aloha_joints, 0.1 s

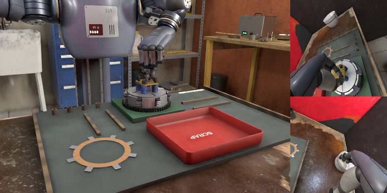R joints 107 70 -69 118 -103 106 -117, 461 -345 297, 0 0 -100, 92 -39 0, 96, tips 15 -12 123, 21 106 124, 4 106 125, -13 107 122, -28 104 102. L joints 136 30 -142 124 110 -14 7, 430 57 109, 0 0 -100, -43 90 0, 0, tips 15 -37 124, 16 -57 125, 6 -45 63, -10 -43 56, -22 -42 51. Torso joints 530. Camera 1060 -232 268, -87 38 -31, 40 92 2
[2.379, 0.515, -2.485, 2.167, 1.918, -0.252, 0.129, 0.00, 0.015, -0.037, 0.124, 0.016, -0.057, 0.125, 0.006, -0.045, 0.063, -0.010, -0.043, 0.056, -0.022, -0.042, 0.051, 1.872, 1.225, -1.210, 2.059, -1.796, 1.849, -2.039, 1.00, 0.015, -0.012, 0.123, 0.021, 0.106, 0.124, 0.004, 0.106, 0.125, -0.013, 0.107, 0.122, -0.028, 0.104, 0.102, 0.530]

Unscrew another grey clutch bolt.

[2.455, 0.429, -2.566, 2.200, 1.645, -0.169, 0.549, 0.00, 0.017, -0.052, 0.119, 0.018, -0.044, 0.120, 0.006, -0.045, 0.062, -0.010, -0.044, 0.055, -0.021, -0.041, 0.051, 1.874, 1.221, -1.210, 2.056, -1.796, 1.851, -2.040, 1.00, 0.015, -0.012, 0.123, 0.021, 0.106, 0.124, 0.004, 0.106, 0.125, -0.013, 0.107, 0.122, -0.028, 0.104, 0.102, 0.529]
